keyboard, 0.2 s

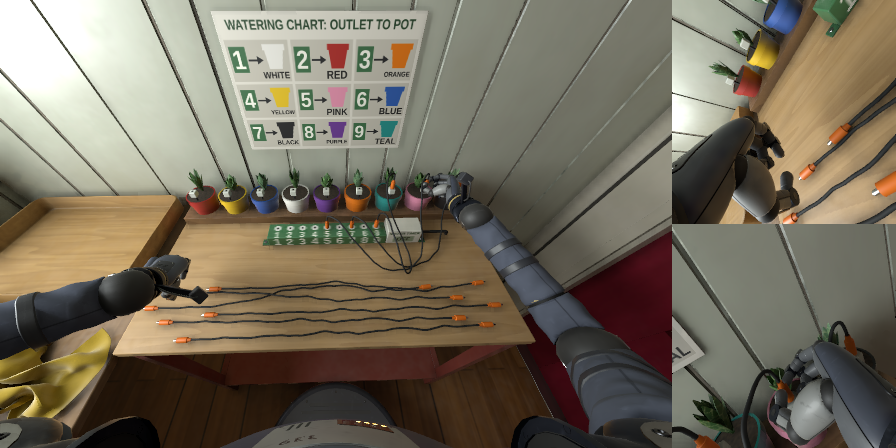R 289 455 589, -63 41 66, 68 -13 72, 0, tips 20 35 106, 19 57 108, 7 45 63, -10 43 56, -22 42 51. L -405 537 272, -36 93 1, 3 2 -100, 10, tips 18 -29 107, 18 -64 108, 6 -43 74, -10 -40 66, -22 -39 60. Base. Head 0 48. Camera 591, 0 74 67, 100 0 0

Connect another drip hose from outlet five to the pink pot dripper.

R> r4 i1 thumb -3 -20 11 index -4 20 10 middle 0 1 7 ring 0 -1 4 little 1 -3 5
